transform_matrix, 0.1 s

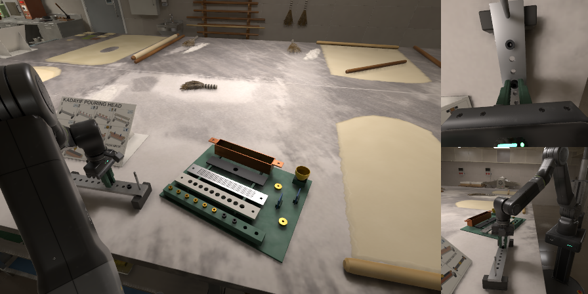R 584 -209 72, 0 0 -100, -52 86 0, 15. Base. Camera -109 -65 677, 53 -59 -61, -74 -67 0
matrix: -0.856 -0.517 -0.001 0.584 -0.517 0.856 0.000 -0.209 0.001 0.001 -1.000 0.072; gripper: 0.015
base: 0.000 0.000 0.000

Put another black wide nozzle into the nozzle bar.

matrix: -0.856 -0.517 -0.004 0.583 -0.517 0.856 -0.001 -0.209 0.004 0.001 -1.000 0.071; gripper: 0.028
